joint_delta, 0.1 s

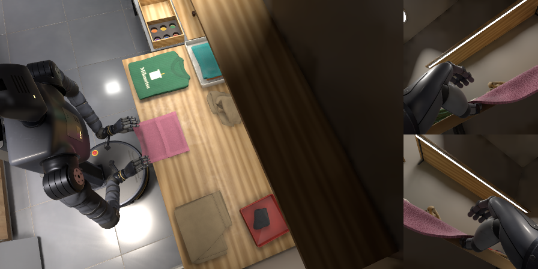R joints 7 30 -95 75 -105 -99 135, 322 -119 781, 96 14 -25, 25 4 97, 49, tips 15 15 125, 21 79 125, 4 79 125, -13 79 122, -27 81 109. L joints -4 25 -75 74 -119 -88 137, 321 91 780, 96 -14 -26, -26 3 -97, 49, tips 15 -15 124, 21 -78 126, 4 -79 125, -12 -79 122, -28 -81 109. Torso joints 756. Base. Camera 431 -467 2136, 17 27 -95, 94 -34 7

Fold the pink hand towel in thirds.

R499498500494500498504492t500503500i500497500m500499500r500497500l500498500 L500497499493499497503491t500497500i500504500m500503500r500503500l500502500 B500500500
